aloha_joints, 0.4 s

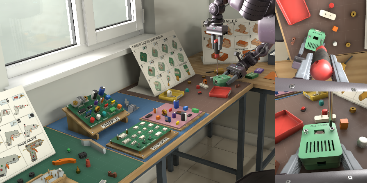R joints 61 46 -121 84 13 25 -125, 454 -67 758, 20 87 -45, 97 -23 -1, 66. L joints 113 -1 -121 84 -61 26 86, 484 -38 955, -1 0 -100, 100 0 -1, 33. Torso joints 743. Base. Camera -827 1508 1478, 75 -56 -36, -62 -78 -6
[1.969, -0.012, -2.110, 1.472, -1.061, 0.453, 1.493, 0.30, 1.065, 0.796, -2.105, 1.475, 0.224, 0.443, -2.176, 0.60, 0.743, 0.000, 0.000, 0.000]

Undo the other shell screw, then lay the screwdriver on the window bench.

[2.078, -0.081, -2.263, 1.497, -0.860, 0.553, 0.720, 0.21, 1.065, 0.796, -2.105, 1.474, 0.224, 0.442, -2.175, 0.51, 0.743, 0.000, 0.000, 0.000]
